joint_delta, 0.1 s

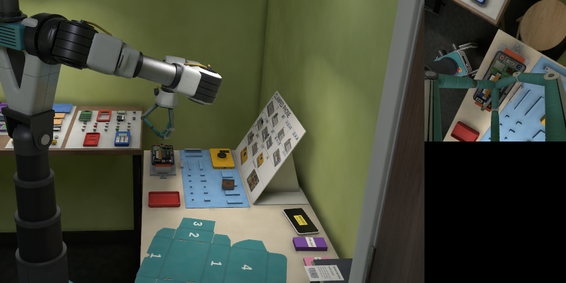R joints 65 35 -79 83 -101 84 -83, 508 -89 883, -12 11 -99, 62 -77 -16, 0, tips 0 -6 167, 5 3 168, -5 2 167. Torso joints 461. Base. Camera -912 -1261 1677, 77 50 -39, 56 -82 4

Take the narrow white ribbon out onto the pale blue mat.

R496525499523493495510500t500502498i497499498m504498499 B500500500
